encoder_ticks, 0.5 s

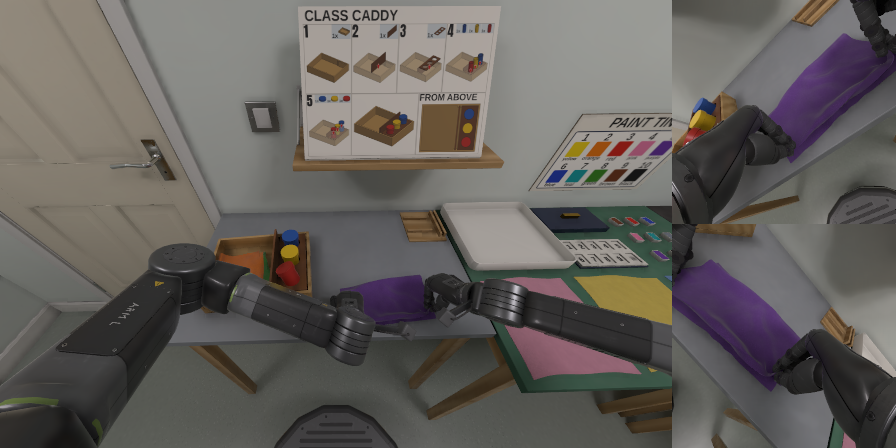R joints 55 71 -86 122 32 -44 53, 391 -256 20, 0 0 -100, 94 33 0, 0, tips 15 39 125, 24 48 125, 5 46 125, -10 40 63, -21 39 56. L joints 69 11 -106 114 25 -93 107, 347 -44 20, 1 0 -100, -100 4 -1, 0, tips 16 -41 126, 24 -47 125, 8 -48 126, -10 -40 62, -21 -40 56. Torso joints 298. Base. Head 0 42. Camera 93 -2 612, 72 0 -70, 0 -100 0
2674,2856,1075,3438,2412,1549,2651,0,15,39,125,24,48,125,5,46,125,-10,40,63,-21,39,56,2836,2170,846,3343,2338,988,3271,0,16,-41,126,24,-47,125,8,-48,126,-10,-40,62,-21,-40,56,298,0,0,2048,2047,2525

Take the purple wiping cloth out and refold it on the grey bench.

2701,2851,1074,3437,2475,1520,2614,0,16,54,119,21,41,122,5,40,122,-10,41,57,-21,41,52,2857,2185,882,3326,2425,1022,3229,1,16,-59,120,22,-41,122,6,-41,121,-10,-41,57,-21,-41,52,298,0,0,2048,2048,2525
